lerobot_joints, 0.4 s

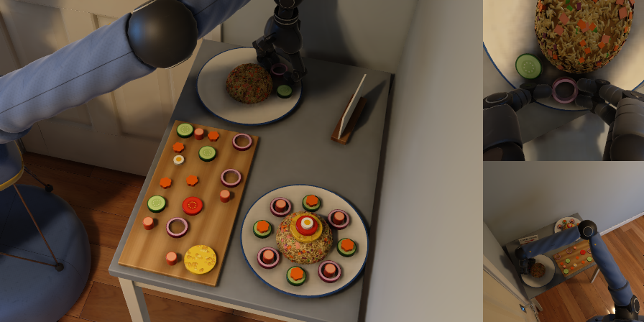R joints -44 144 36 90 -66 36 40, 830 -396 18, 0 2 -100, -9 100 2, 39, tips 0 -30 158, 15 31 160, -15 31 160. Torso joints 389. Base. Camera 54 -1270 1181, 36 48 -80, 81 -58 2
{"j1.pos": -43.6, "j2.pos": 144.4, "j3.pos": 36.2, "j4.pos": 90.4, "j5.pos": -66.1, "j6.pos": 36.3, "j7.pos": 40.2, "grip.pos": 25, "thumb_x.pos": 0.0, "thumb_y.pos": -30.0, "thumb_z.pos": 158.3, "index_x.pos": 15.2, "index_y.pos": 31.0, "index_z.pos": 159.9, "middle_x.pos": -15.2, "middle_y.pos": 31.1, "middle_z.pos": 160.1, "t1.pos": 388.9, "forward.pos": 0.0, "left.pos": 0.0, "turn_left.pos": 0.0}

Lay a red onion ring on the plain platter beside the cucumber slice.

{"j1.pos": -44.1, "j2.pos": 144.1, "j3.pos": 36.2, "j4.pos": 90.8, "j5.pos": -65.6, "j6.pos": 35.6, "j7.pos": 40.8, "grip.pos": 16, "thumb_x.pos": 0.0, "thumb_y.pos": -27.6, "thumb_z.pos": 157.9, "index_x.pos": 15.2, "index_y.pos": 29.1, "index_z.pos": 159.5, "middle_x.pos": -15.2, "middle_y.pos": 29.4, "middle_z.pos": 159.9, "t1.pos": 388.9, "forward.pos": 0.0, "left.pos": 0.1, "turn_left.pos": 0.0}
